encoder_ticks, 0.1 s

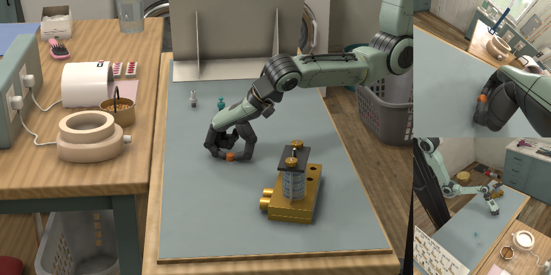R joints -13 1 99 -27 -74 49, 571 30 12, 1 0 -100, 82 -57 0, 8, tips 22 35 129, 24 71 131, 8 52 89, -14 49 79. Torso joints 793. Base. Camera 1059 1447 808, -26 -86 -44, -95 31 -3
1905,2060,3171,1736,1203,2606,8,22,35,129,24,71,131,8,52,89,-14,49,79,793,0,0,2048

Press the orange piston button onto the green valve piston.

1905,2060,3173,1736,1201,2605,0,23,43,125,26,62,126,8,52,85,-14,49,75,793,0,0,2048
